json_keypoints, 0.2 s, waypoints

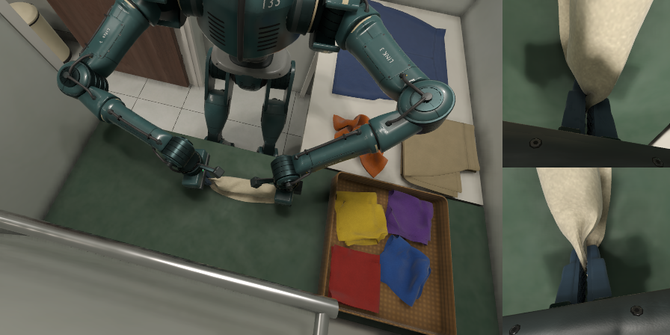R 431 -57 806, 0 22 -98, 100 4 1, 5. L 432 205 806, 1 21 -98, -100 7 1, 4. Base. Camera 637 89 1530, -36 -2 -93, -17 99 5
{"right": {"points": [430.6, -82.9, 923.4, 418.5, -57.1, 806.2, 443.1, -56.2, 806.4]}, "left": {"points": [431.6, 179.9, 923.2, 420.3, 206.3, 806.1, 444.6, 204.6, 805.9]}, "base": [0.0, 0.0, 0.000]}

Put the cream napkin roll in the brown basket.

{"right": {"points": [431.9, -81.6, 931.7, 419.4, -56.8, 814.3, 444.1, -56.1, 814.4]}, "left": {"points": [431.7, 179.4, 932.1, 420.2, 206.3, 815.1, 444.7, 204.6, 814.9]}, "base": [0.0, -0.1, 0.000]}
